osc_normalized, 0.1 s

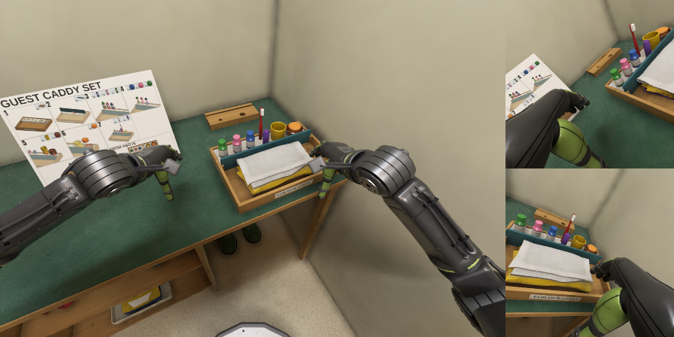R 479 -168 159, 19 15 -97, 98 0 19, 96, tips 15 -12 123, 21 106 124, 4 107 125, -13 107 122, -28 104 102. L 477 205 149, 18 -13 -98, -98 -3 -18, 96, tips 15 12 123, 21 -106 124, 4 -106 125, -13 -107 122, -28 -104 102. Base. Head 0 48. Camera 101 0 599, 67 0 -75, 0 -100 0

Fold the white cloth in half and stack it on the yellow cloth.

done
